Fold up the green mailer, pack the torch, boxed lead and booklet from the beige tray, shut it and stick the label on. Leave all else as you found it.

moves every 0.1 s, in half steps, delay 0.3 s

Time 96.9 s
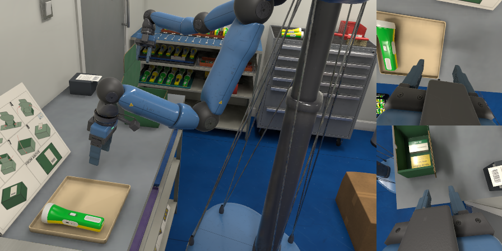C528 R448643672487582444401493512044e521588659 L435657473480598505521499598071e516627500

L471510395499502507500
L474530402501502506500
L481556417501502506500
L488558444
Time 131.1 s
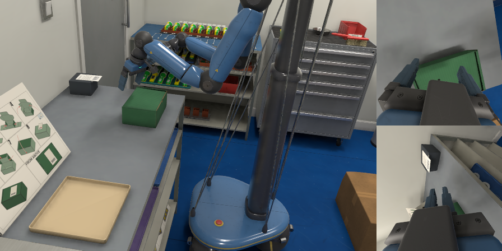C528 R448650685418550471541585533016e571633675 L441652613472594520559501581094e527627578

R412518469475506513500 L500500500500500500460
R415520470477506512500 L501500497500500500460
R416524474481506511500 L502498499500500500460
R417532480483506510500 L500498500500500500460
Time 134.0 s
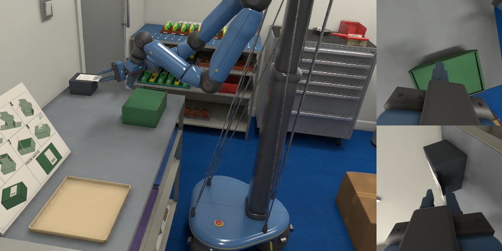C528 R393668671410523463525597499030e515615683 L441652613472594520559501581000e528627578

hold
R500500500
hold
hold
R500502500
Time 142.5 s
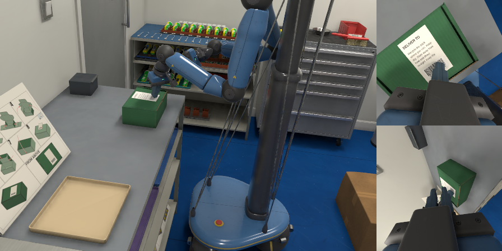C528 R487645654416545471549587492013e616620682 L468665620480594528581500558000e549633572

hold
hold
hold
R496500502500500500540 L496478502500500500540
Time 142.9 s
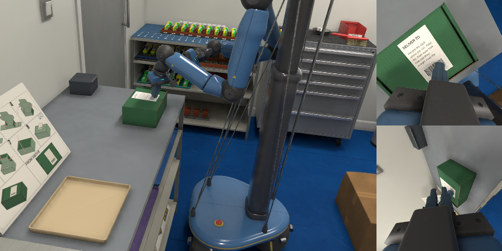C528 R487645654416545471549587492013e615620682 L468665620480594528581500558000e549633572

R496500502500500500540 L495448493500500500540
R498500501500500500540 L491442460506500504540
R502500499500500500540 L486456423512500508540
R503498497500500500540 L485464406513500510540
R501498497500500500534 L484466404513500510540
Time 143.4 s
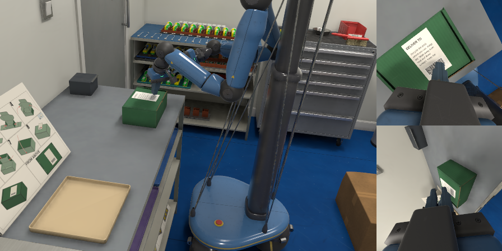C528 R486645654416545471549587492013e615620682 L467658618480594528581500558000e548633572

R500500500 L483468407512500508538
L483468407510500509500
L483466407511500510500
L484468413512500508500
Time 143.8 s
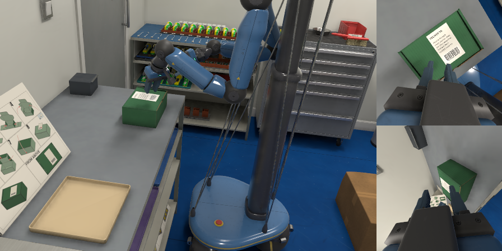C528 R487645654416545471549587492053e615620682 L464651601474589537581500558036e551633569

L491482445506500504500
L496494482
hold
hold
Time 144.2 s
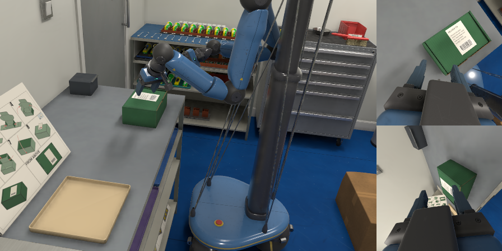C528 R487645654416545471549587492060e615620682 L461643579468583545581500558060e548633566

hold
hold
hold
R502498499
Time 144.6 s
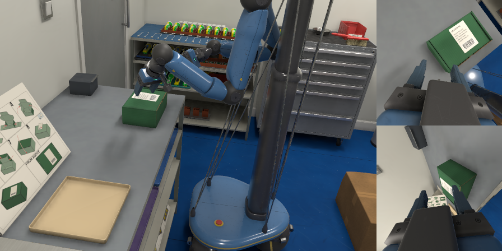C528 R487645654416545471549587492060e615620682 L461643578468583545581500558060e548633566

hold
hold
hold
hold
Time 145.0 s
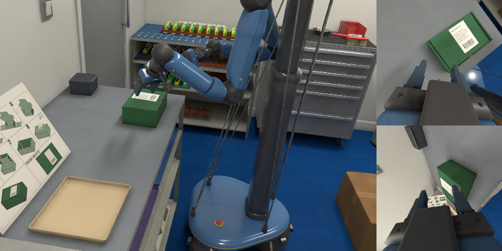C528 R487645654416545471549587492060e615620682 L461643578468583545581500558060e548633566

hold
hold
hold
hold
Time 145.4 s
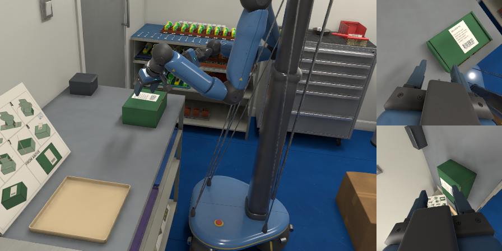C528 R487645654416545471549587492060e616620682 L461643578468583545581500558060e548633566

hold
hold
hold
hold
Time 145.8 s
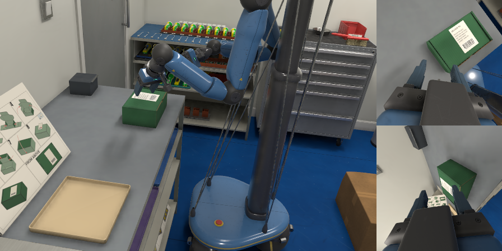C528 R487645654416545471549587492060e616620682 L461643578468583545581500558060e548633566

hold
hold
hold
hold
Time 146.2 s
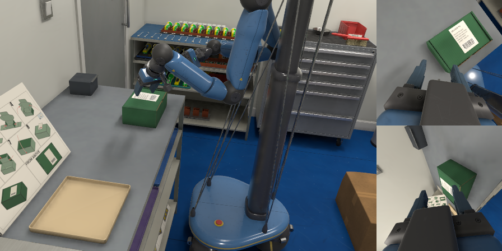C528 R487645654416545471549587492060e616620682 L461643578468583545581500558060e548633566

done
